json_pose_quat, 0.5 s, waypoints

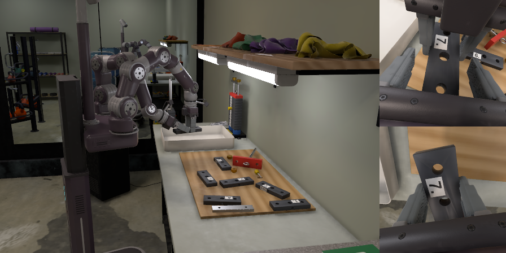R 458 -40 181, 0 0 -100, -1 -100 0, 50. L 421 -37 189, 86 -1 -50, -1 -100 0, 84. Base. Camera -273 -1617 662, 40 88 -26, 91 -42 0
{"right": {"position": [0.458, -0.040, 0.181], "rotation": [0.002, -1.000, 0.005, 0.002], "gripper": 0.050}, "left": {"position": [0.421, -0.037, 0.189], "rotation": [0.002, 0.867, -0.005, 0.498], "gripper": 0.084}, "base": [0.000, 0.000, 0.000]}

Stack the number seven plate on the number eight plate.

{"right": {"position": [0.459, -0.039, 0.184], "rotation": [0.003, -1.000, 0.007, 0.004], "gripper": 0.040}, "left": {"position": [0.422, -0.039, 0.189]}, "base": [0.000, 0.000, -0.001]}
